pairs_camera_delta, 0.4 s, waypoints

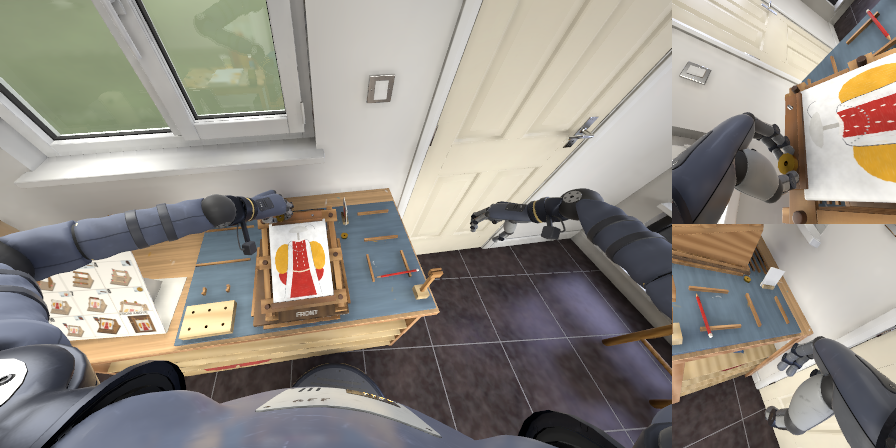R 469 28 703, 0 61 79, -74 -53 41, 49, tips 15 15 124, 23 79 126, 6 79 125, -10 40 67, -21 39 60. L -174 -21 696, -7 22 97, -87 47 -17, 20, tips 15 -29 124, 24 -63 125, 6 -64 125, -10 -42 57, -22 -41 51. Base. Head 6 52. Camera 1559, 0 -61 -79

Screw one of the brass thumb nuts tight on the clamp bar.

R: position x=+0 y=+0 z=+0 grip=+1 thumb thumb_x=+0 thumb_y=+0 thumb_z=+0 index index_x=+0 index_y=+0 index_z=+0 middle middle_x=+0 middle_y=+0 middle_z=+0 little little_x=+0 little_y=+0 little_z=+0 | L: position x=-1 y=-1 z=+1 rotation rx=-1.7 ry=+6.4 rz=+27.3 grip=-15 thumb thumb_x=+1 thumb_y=-14 thumb_z=-4 index index_x=-1 index_y=+7 index_z=-2 middle middle_x=-1 middle_y=+7 middle_z=-2 ring ring_x=+0 ring_y=+0 ring_z=+0 little little_x=+1 little_y=+1 little_z=+1 | base forward=+0 left=+0 turn_left=+0.0
